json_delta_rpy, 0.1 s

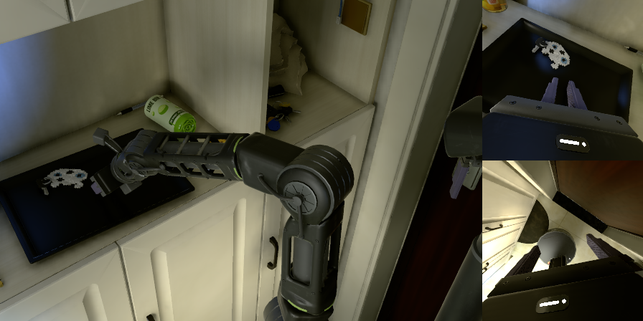R 434 -198 1148, 0 0 -100, 0 -100 0, 110. L 357 639 1150, 38 55 -74, 82 -57 0, 24. Camera -447 264 1985, 74 7 -67, 11 -99 2

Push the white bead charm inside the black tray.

{"left": {"position": {"x": 1.2, "y": 3.1, "z": 0.7}}}
